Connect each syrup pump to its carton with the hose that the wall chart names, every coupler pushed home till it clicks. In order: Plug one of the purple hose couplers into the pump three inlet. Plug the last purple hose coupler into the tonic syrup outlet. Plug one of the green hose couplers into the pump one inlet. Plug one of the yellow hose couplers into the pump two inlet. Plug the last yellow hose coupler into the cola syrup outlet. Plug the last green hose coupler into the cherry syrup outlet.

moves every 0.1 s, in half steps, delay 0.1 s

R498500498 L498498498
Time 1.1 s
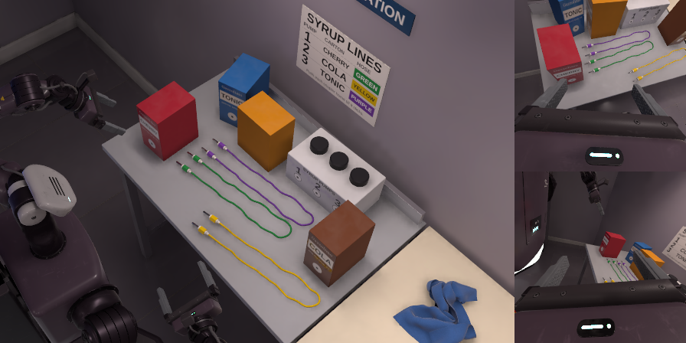C554 R460844418460507592582458539110e438891332 L407845543565573519535493407110e296821507

B502502499
B508508495
B516517490
B524525485
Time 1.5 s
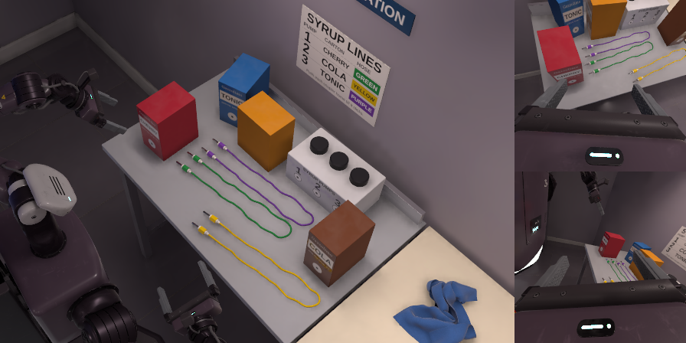C554 R460844418461507592583458538110e438891333 L409844544566573519534494406110e297821510

L500506512 B531532481
B536537478
B540541476
B543543474
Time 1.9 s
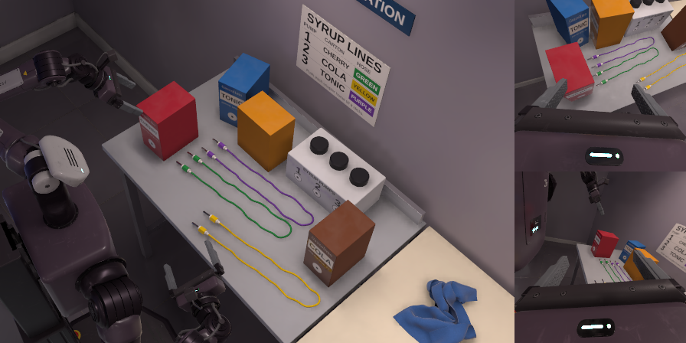C554 R464844435467507594585458533110e436891349 L421845564567573515528493404110e305821533

B545545472
B545545472
B543544473
B540541476
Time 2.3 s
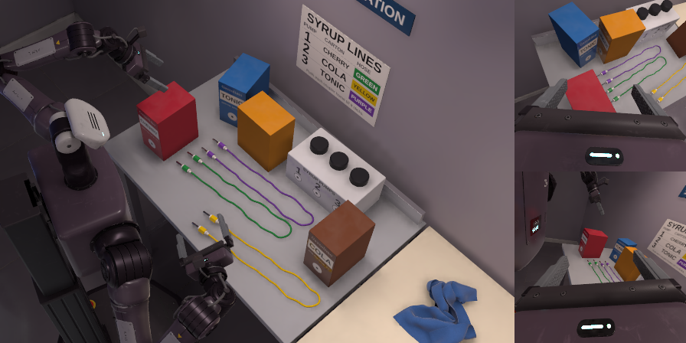C554 R471844456475507597587458525110e435891372 L439845588567573509520493402110e321821566

B536537478
R497498493 B530531481
B523524485
B516517490
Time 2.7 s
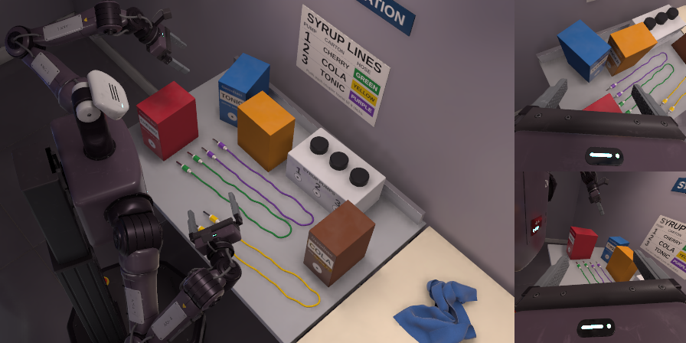C554 R477844472482507598589458520110e436891391 L454845605568573504513493401110e335821593

B509509495
hold
hold
hold
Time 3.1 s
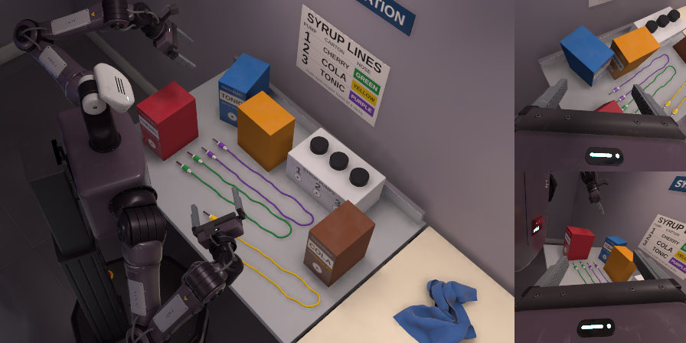C554 R479844474483507598589458519110e437891396 L457845608568573503512493401110e340821600

hold
hold
hold
hold
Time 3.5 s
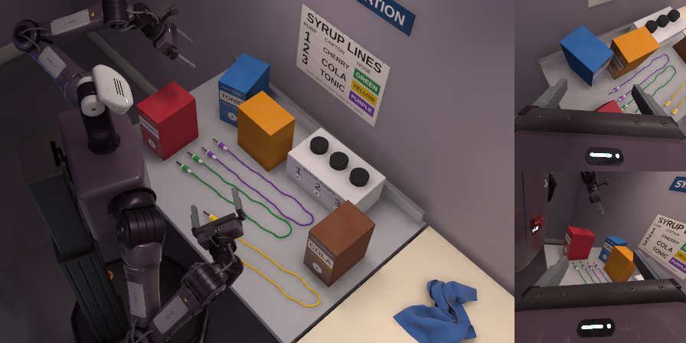C554 R479844474483507598589458519110e437891396 L457845608568573503512493401110e340821600

hold
hold
Le508518513
Le517530523
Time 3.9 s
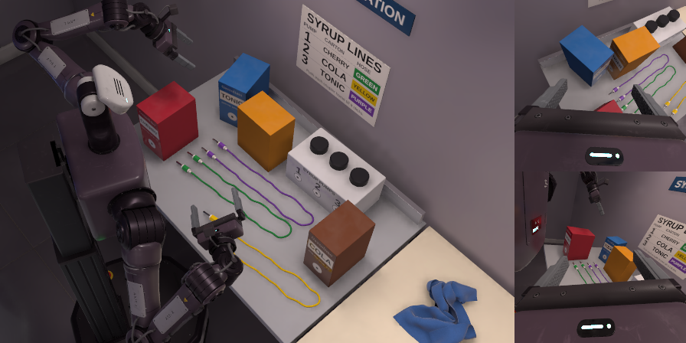C554 R479844474483507598589458519110e437891396 L457845608568573504512493401110e340821600

Le521534525
Le521530521
Le520524517
Le520524517
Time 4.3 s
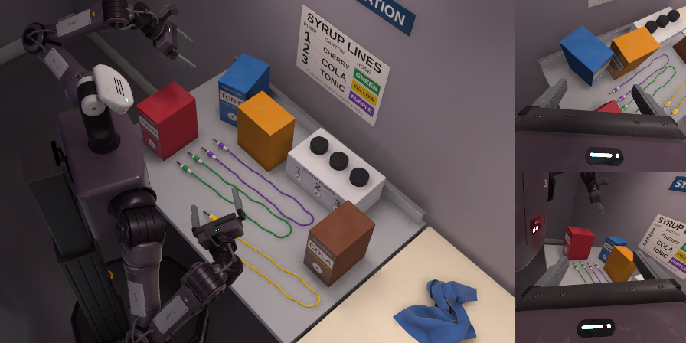C554 R479844474483507598589458519110e437891396 L457845608568573503512493401110e344828605

Le517524519
Le522522513
Le518518515
L501500496500504502500
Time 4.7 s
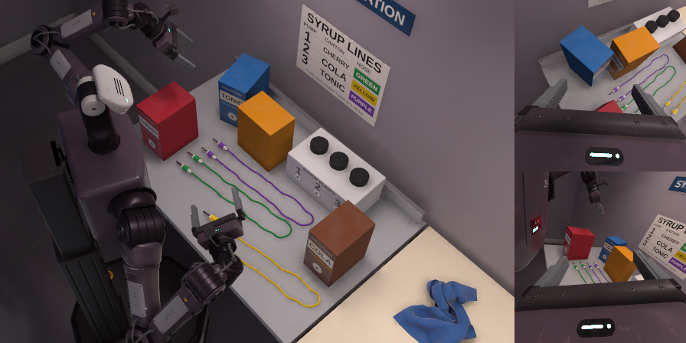C554 R479844474483507598589458519110e437891396 L457845608568573503512493401110e348833608

L505502495501508504500
L514506488501512504500
L527510482501516506500e526482518
L540516475503522508500e545476525
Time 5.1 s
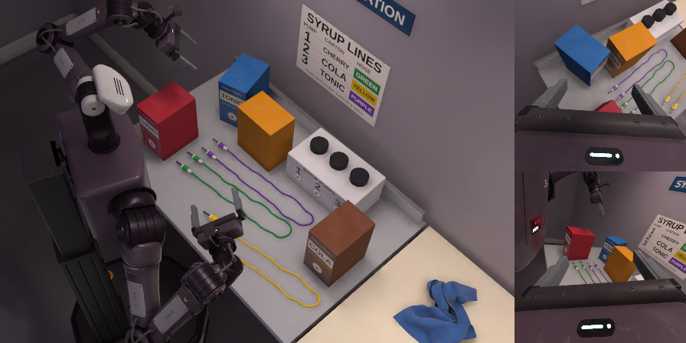C554 R479844474483507598589458519110e437891396 L459846607566575499505494400110e351834611

L551520469505526511500e564482534
L549518471505524509500
L538516475503518507500
L529510480501516504500
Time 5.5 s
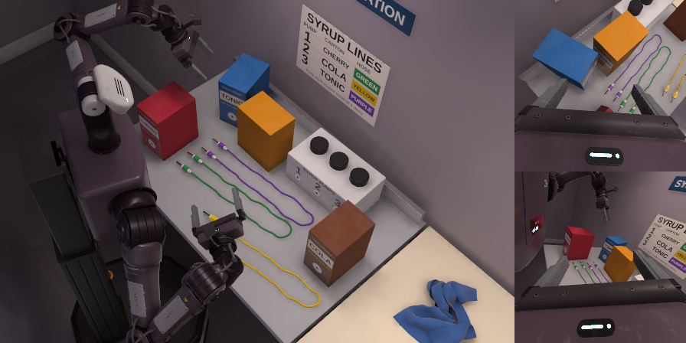C554 R479844474483507598589458519110e437891396 L470850601559580490487497401110e364830617

Re502500500 L527512480503516505500e546494515
L542516476505520507500e559484515
L562520465509528509500e587472517
L571528460508530511500e596464510
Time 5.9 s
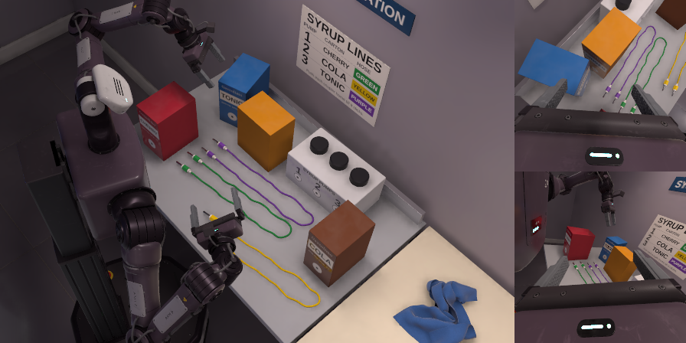C554 R478844474483507598589458519110e437892396 L479854596553583484473498404110e375829621

L571528460506530511500e591462503
L571524460509530509500e590454495
L569522459511530508500e589446485
L570522462511530508500e586440476
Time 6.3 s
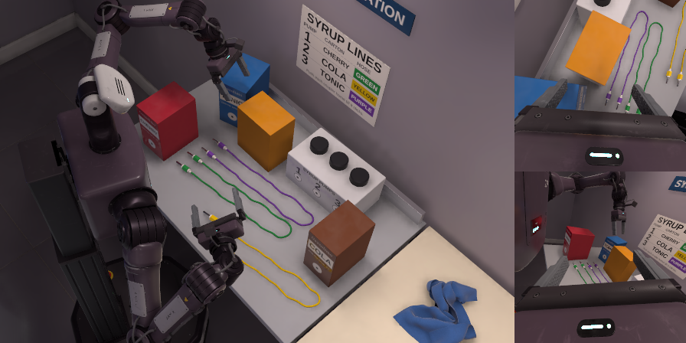C554 R479844474483507598589458519110e437892396 L495860587541589478451501413110e396820622

L570522464509528507500e586438466
L563520467509526505500e580452463
L552518473510524503500e570472466
L537518479508518503500
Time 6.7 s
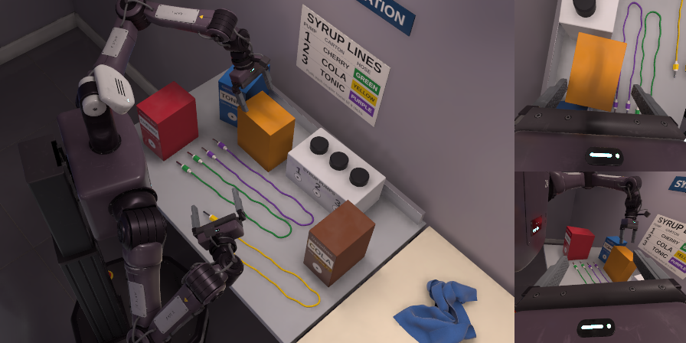C554 R479844474483507598589458518110e437892396 L510865579531592477433504426110e415807615

L524518485504514503500
L513516492504510501500
L507512497502506500500
L500508498502504500500
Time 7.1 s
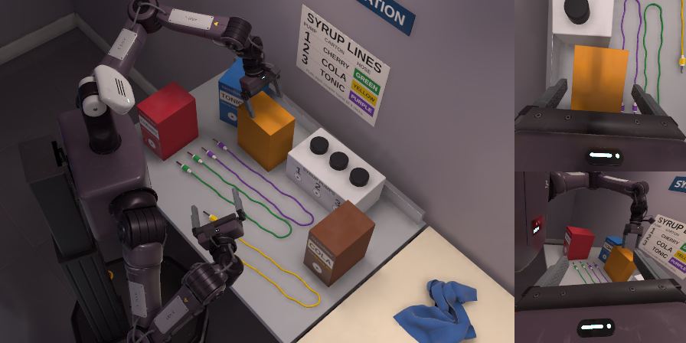C554 R479844474483507598589458519110e437892396 L516869577527594478426505433110e424805610

hold
hold
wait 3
L496498501
hold
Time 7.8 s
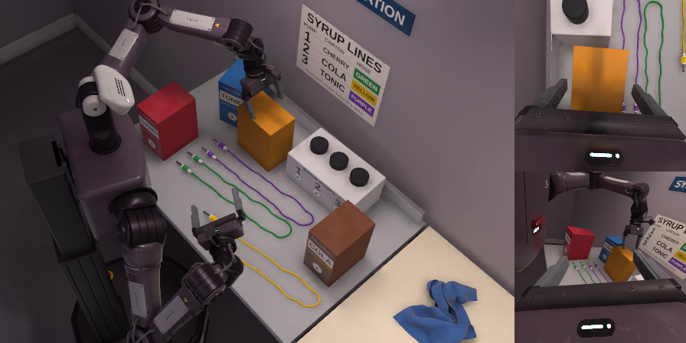C554 R479844474483507598589458519110e437892396 L516870576526594478425505434110e425806610

hold
L498512500498500500500
L500528500498502500500
L498530500
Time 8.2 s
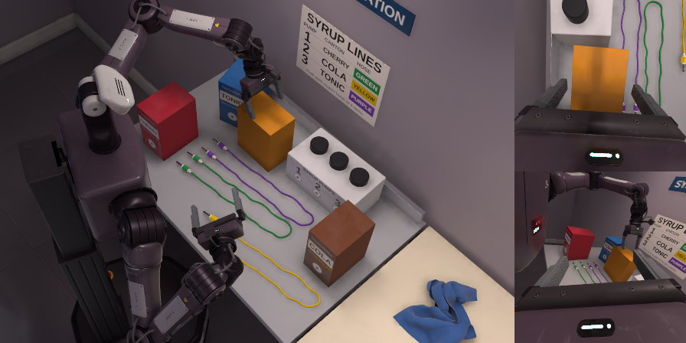C554 R479844474483507598589458519110e437892396 L516871577526594478425505434110e425806610

L498520500
L498514500
L498508500
L502504502
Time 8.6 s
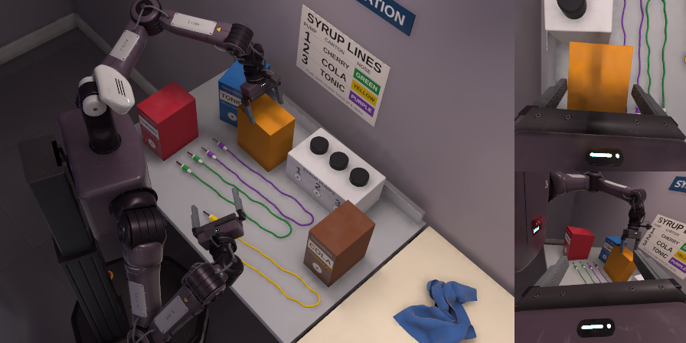C554 R479844474483507598589458519110e437892396 L516877577526594477425505435110e426809611

L505500507
hold
hold
L499502504498500500500
